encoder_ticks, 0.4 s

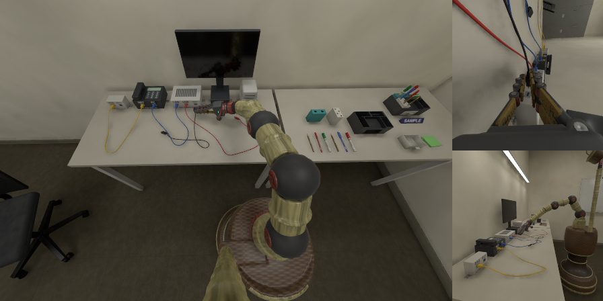R joints -8 35 63 34 90 65 -40, 764 353 51, 19 94 -27, 3 27 96, 10. Torso joints 79. Base. Camera 45 191 802, 48 -2 -88, -3 -100 0
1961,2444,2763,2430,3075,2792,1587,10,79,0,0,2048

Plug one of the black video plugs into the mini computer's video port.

1963,2470,2749,2413,3076,2799,1594,0,79,0,0,2048
